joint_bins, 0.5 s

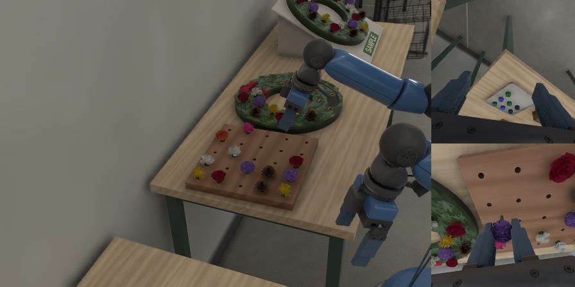R joints 17 2 115 -2 -97 6, 487 -348 843, 32 -14 -94, 40 92 0, 27. L joints -14 1 126 -4 -110 12, 454 137 887, 30 0 -95, 0 100 0, 94. Torso joints 636. Base. Camera 716 800 1618, -2 -81 -58, -99 8 -7

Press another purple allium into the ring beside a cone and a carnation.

194 120 140 151 123 71 67 128 128 128 128 128 128 255 128 128 128 128
